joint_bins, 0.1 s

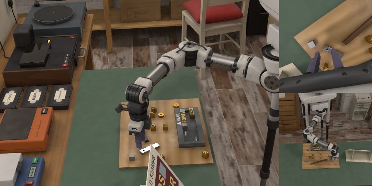R joints 47 94 -89 91 -85 92 77, 789 -11 68, -2 0 -100, -54 -84 1, 32. Torso joints 626. Base. Camera 1080 1266 1150, -19 -81 -55, -96 26 -5

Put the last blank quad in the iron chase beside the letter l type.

121 128 127 118 128 129 118 75 128 128 128 128
